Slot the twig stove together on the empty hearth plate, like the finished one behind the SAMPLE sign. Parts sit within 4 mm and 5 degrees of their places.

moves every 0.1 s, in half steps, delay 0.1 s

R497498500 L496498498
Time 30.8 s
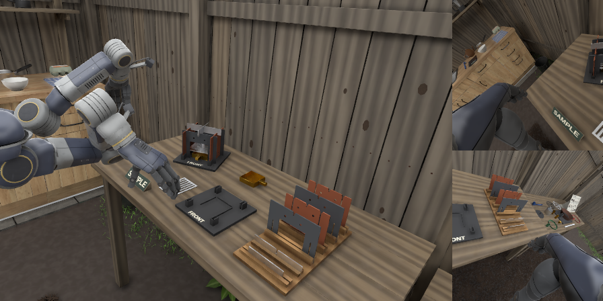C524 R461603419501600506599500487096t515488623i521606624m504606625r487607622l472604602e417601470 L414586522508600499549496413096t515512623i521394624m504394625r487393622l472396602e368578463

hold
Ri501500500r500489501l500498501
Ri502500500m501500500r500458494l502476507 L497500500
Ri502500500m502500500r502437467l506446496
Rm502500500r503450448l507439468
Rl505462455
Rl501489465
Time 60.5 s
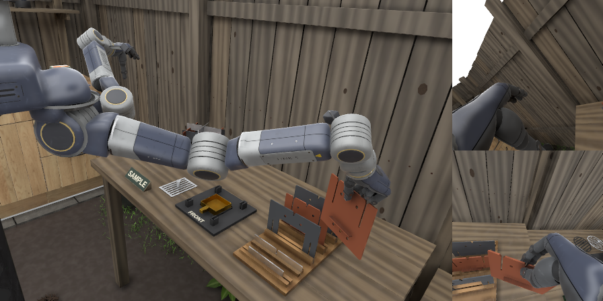C524 R580591403491593536597500524000t514540624i524553625m507554625r490543556l478541551e496573406 L405558576515584552478554419096t515512623i521394624m504394625r487393622l472396602e423568474

hold
hold
R487490509500502500500
R475486523500508500500
R454480545500516500500
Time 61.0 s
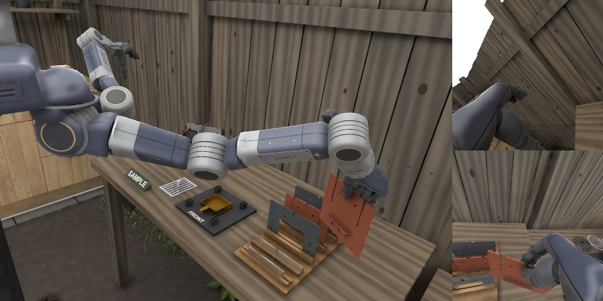C524 R579591404491593537597500523000t514540624i524553625m507554625r490543556l478541551e495573407 L405558575515584552478554419096t515512623i521394624m504394625r487393622l472396602e423568474

R438476563500522497500
R426478577500528497500
R422484583500532500500
R422494583500532500500
R421504582500532500500e425554578
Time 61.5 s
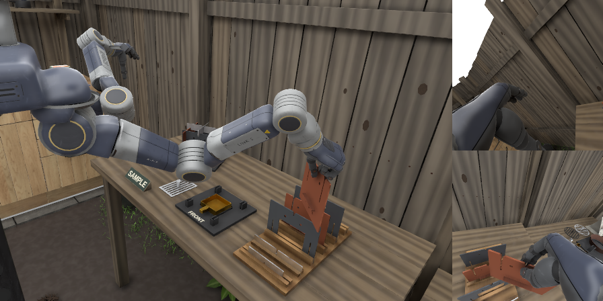C524 R560587425503593537600498496000t514540624i524553625m507554625r490543556l478541551e481591432 L405558576515584552478554419096t515512623i521394624m504394625r487393622l472396602e423568474

R421514582500534500500
R422520583500534500500
R423528582500532500500
R425534581499532499500
R428540578499534499500
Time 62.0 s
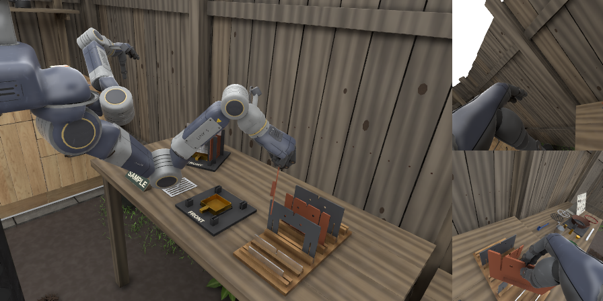C524 R543594445514593535595497468000t514540624i524553625m507554625r490543556l478541551e462604444 L405558576515584552478554419096t515512623i521394624m504394625r487393622l472396602e423568473

R429542577500534500500
R429548574500532500500
R431554572500532500500
R435558571499534499500
R441562566499534499500
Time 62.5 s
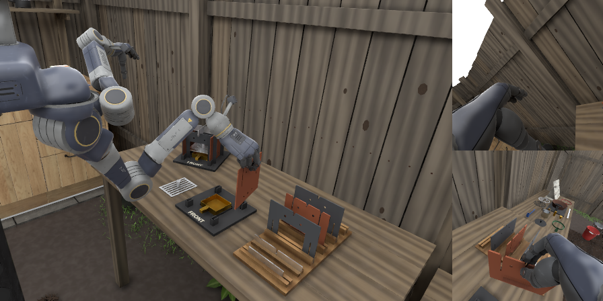C524 R525608466525593528580496440000t514540624i524553625m507553625r490543556l478541551e439616445 L405558576515584552478554419096t515512623i521394624m504394625r487393622l472396602e423568473

R448566556500530500500
R456566544500526500500
R469550529500518500500
R484530515501510501500
R493512504501504501500
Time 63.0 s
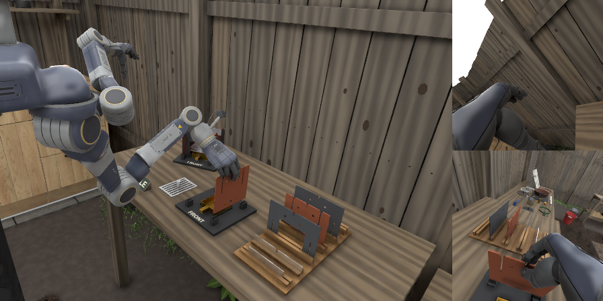C524 R514625478532593520564494424000t514541624i524553625m507553625r490543556l478541551e429619443 L405558576515584552478554419096t515512623i521394624m504394625r487393622l472396602e423568473

hold
hold
hold
hold
hold
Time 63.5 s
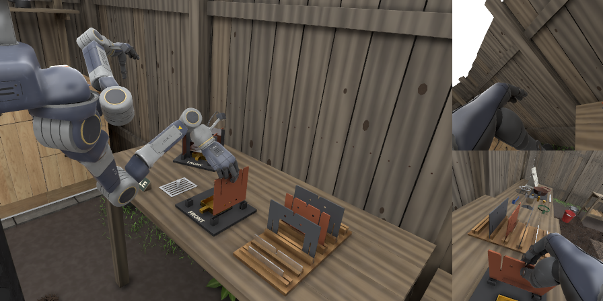C524 R514626478532593520563495423000t514541624i524553625m507553625r490543556l478541551e429619443 L405558576515584552478554419096t515512623i521394624m504394625r487393622l472396602e423568473

R500496497
hold
hold
Rt505521491i498492496m499488493
hold
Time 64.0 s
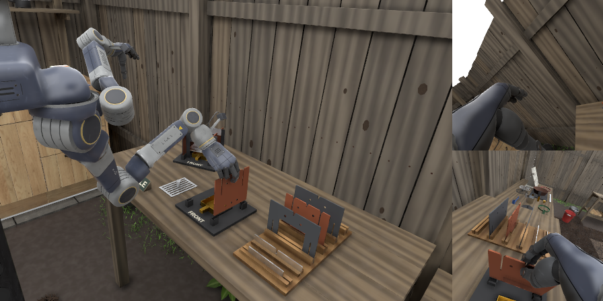C524 R514626478532593520563495423000t514541624i524553625m507553625r490543556l478541551e429619443 L405558576515584552478554419096t515512623i521394624m504394625r487393622l472396602e423568473

hold
R496496498
R493498498500498497500
R493504498
R496510498
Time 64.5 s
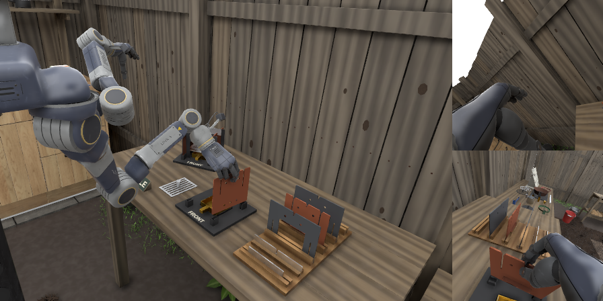C524 R513627478532592520564494423000t516540624i524553625m509553625r490543556l478541551e429620442 L405558576515584552478554419096t515512623i521394624m504394625r487393622l472396602e423568473

R499516499
R499518499
R499522499499500501500
R499530499
R499534499
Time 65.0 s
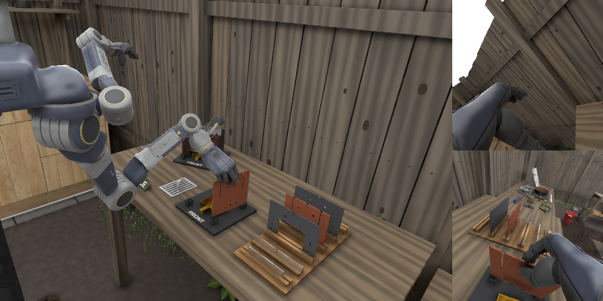C524 R514631478533592521564494424000t518540624i524553625m509552624r490543555l478541551e428621440 L404558576515584552478554419096t515512623i521394624m504394625r487393622l472396602e423568473

R500536497t500521491i497490496m497492496
R502536496
hold
hold
R502524493
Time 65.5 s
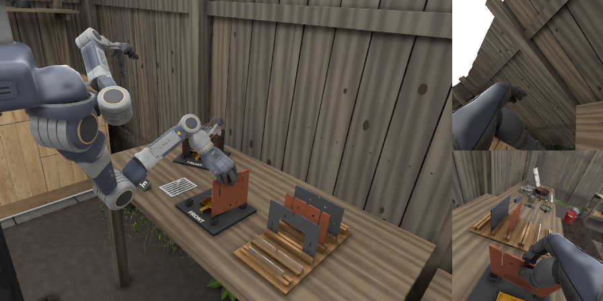C524 R513631479532593520565494424000t518539625i523552624m507551624r490543553l478541551e428621440 L404558576515584552478554419096t515512623i521394624m504394625r487393622l472396602e423569473

R502512493
R500494494
R497476494501502499500
R497466494
R496464496
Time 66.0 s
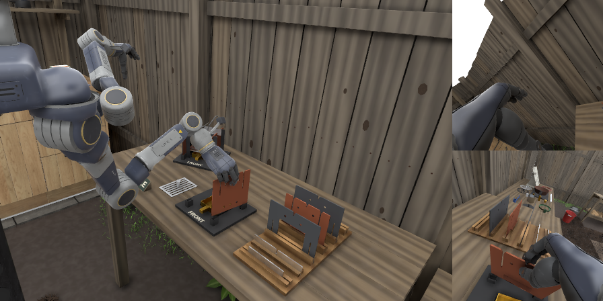C524 R514628478531593520564495424000t517540624i523553625m507552624r490543555l478541551e429620442 L405558576515584552478554419096t515512623i521394624m504394625r487393622l472396602e423568473

R494476497
hold
hold
hold
hold
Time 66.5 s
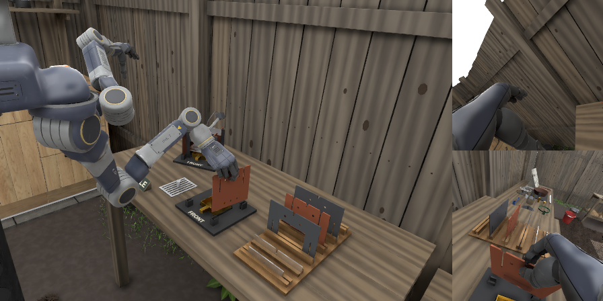C524 R514626478532593520564495423000t517540624i523553625m507552624r490543555l478541551e429620442 L405558576515584552478554419096t515512623i521394624m504394625r487393622l472396602e423568473

hold
hold
hold
R497498500
hold
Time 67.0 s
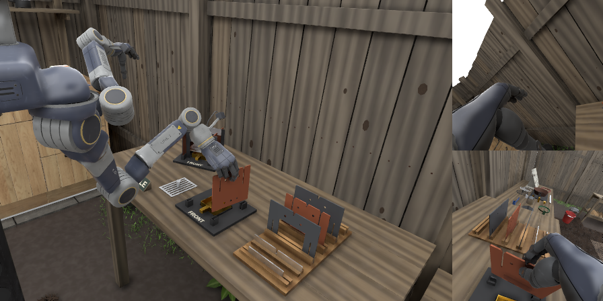C524 R513626478532593520564495423000t517540624i523553625m507552624r490543555l478541551e429620442 L405558576515584552478554419096t515512623i521394624m504394625r487393622l472396602e423568473

hold
R497496497501496499500
R499498496501492499500t501520492i498490496m498491496
R499502496501488501500
R499504496501486501500
